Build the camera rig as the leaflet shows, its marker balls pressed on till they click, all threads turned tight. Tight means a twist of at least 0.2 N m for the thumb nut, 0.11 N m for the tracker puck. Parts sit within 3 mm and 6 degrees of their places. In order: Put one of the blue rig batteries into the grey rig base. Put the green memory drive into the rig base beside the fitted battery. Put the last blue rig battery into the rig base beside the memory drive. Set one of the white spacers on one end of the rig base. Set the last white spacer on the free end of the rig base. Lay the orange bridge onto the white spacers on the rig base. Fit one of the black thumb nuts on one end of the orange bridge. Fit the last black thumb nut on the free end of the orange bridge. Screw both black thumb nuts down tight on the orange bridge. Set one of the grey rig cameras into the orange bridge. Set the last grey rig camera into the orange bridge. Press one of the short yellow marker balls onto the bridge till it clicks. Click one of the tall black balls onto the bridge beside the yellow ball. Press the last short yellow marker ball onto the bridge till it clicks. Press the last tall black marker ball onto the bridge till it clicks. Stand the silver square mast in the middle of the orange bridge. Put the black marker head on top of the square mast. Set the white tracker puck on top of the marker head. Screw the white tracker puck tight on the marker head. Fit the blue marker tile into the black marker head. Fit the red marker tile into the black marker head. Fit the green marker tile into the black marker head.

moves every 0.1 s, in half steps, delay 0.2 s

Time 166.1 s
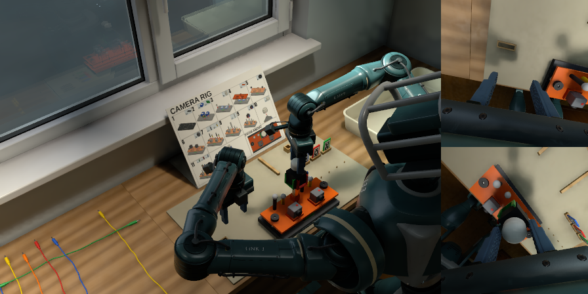C541 R541748508500600500460500592049e610689539 L491762473500600501580500560058e471708401

R500500500500384500500e498520508
R500500500500384500500
R500500500500382500500
R500502498500382500500
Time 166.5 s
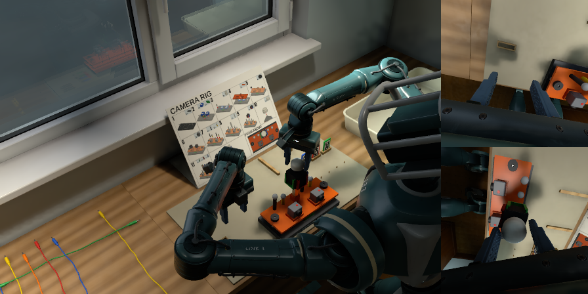C541 R541748508500600500404500528049e609694541 L491761473499600501580500560058e471708401

R500502500500384500500
R502500500500384500500e497516504
R500500500500384500500
R500500500500384500500
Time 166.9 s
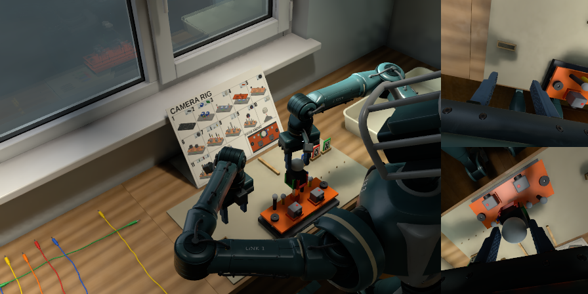C541 R541748508500600500417500445049e609699542 L491762473500600501580500560058e471708401

R500500500500382500500
R500500500502384500500e498510502
R500500500502386500479
R500500500500422500500
